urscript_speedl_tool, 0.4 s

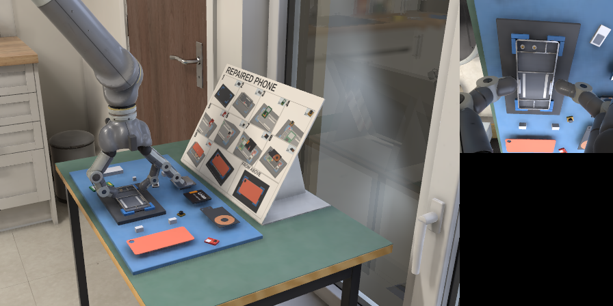R -229 511 1072, 1 100 1, 88 -1 48, 52, tips 0 -39 161, 30 117 163, 0 36 164, -30 117 163. Base. Camera 553, 0 36 93, 100 0 0

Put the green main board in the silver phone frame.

speedl(in_tool([0.004, -0.002, -0.002, 0.00, 0.00, 0.00]), a=5)
rq_move(168)
set_thumb([0.000, 0.000, 0.000])
set_index([0.000, 0.006, -0.005])
set_middle([0.000, 0.000, 0.000])
set_ring([0.000, 0.007, -0.003])
set_base([0.000, 0.000, 0.000])
